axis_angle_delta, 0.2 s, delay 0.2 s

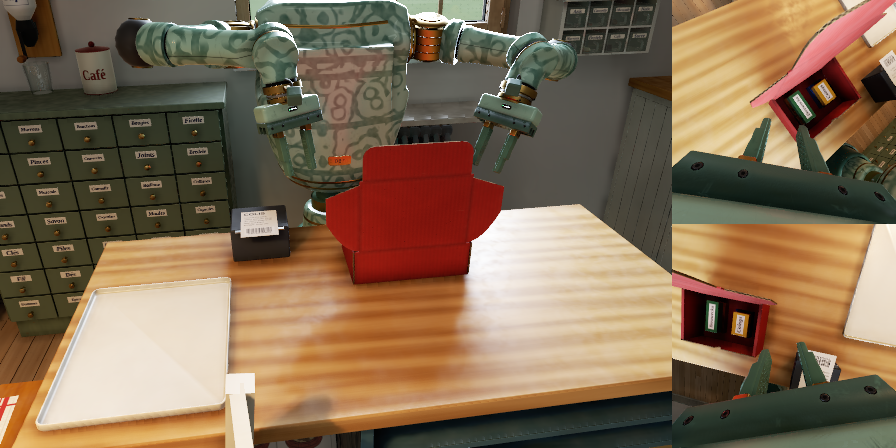R 513 -130 229, 17 16 -97, 39 -92 -8, 37. L 526 230 214, 23 -42 -88, -75 -65 11, 36. Base. Camera 1466 -201 593, -88 13 -45, 15 99 -2

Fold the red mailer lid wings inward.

right position: 4.7 2.7 0.2; rotation: 0.03 -0.13 0.99 45.3
left position: 4.2 1.7 0.1; rotation: -0.24 -0.26 -0.94 30.3
base: 0.0 0.0 0.0
